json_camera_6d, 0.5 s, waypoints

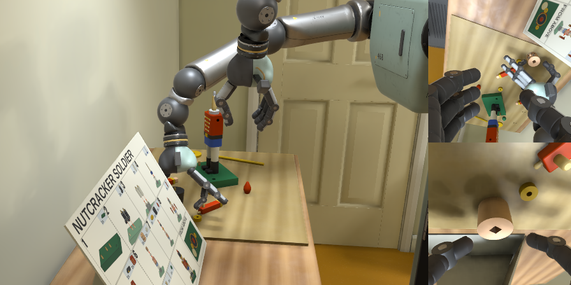R -78 157 1190, 9 99 -9, 99 -9 10, 57, tips 0 -38 135, 23 103 129, 0 37 137, -23 101 131. L 63 -51 1048, -7 84 54, -99 3 -17, 45, tips 0 33 145, 23 -30 146, 0 -30 146, -23 -30 146. Base. Camera 590, 2 -95 -32
{"right": {"position": [-0.078, 0.157, 1.190], "rotation": [-0.091, 0.094, 0.991, 0.991, -0.085, 0.099], "gripper": 0.057, "thumb": [0.000, -0.038, 0.135], "index": [0.023, 0.103, 0.129], "middle": [0.000, 0.037, 0.137], "ring": [-0.023, 0.101, 0.131]}, "left": {"position": [0.063, -0.051, 1.048], "rotation": [0.156, 0.543, -0.825, -0.986, 0.030, -0.167], "gripper": 0.045, "thumb": [0.000, 0.033, 0.145], "index": [0.023, -0.030, 0.146], "middle": [0.000, -0.030, 0.146], "ring": [-0.023, -0.030, 0.146]}, "base": [0.000, 0.000, 0.000]}

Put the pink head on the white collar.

{"right": {"position": [-0.080, 0.177, 1.199], "rotation": [-0.072, 0.094, 0.993, 0.994, -0.072, 0.079], "gripper": 0.049, "thumb": [0.000, -0.034, 0.134], "index": [0.023, 0.100, 0.131], "middle": [0.000, 0.030, 0.135], "ring": [-0.023, 0.101, 0.130]}, "left": {"position": [0.063, -0.051, 1.048], "rotation": [0.158, 0.541, -0.826, -0.985, 0.031, -0.168], "gripper": 0.045, "thumb": [0.000, 0.032, 0.144], "index": [0.023, -0.030, 0.146], "middle": [0.000, -0.030, 0.146], "ring": [-0.023, -0.030, 0.146]}, "base": [0.000, 0.000, 0.000]}
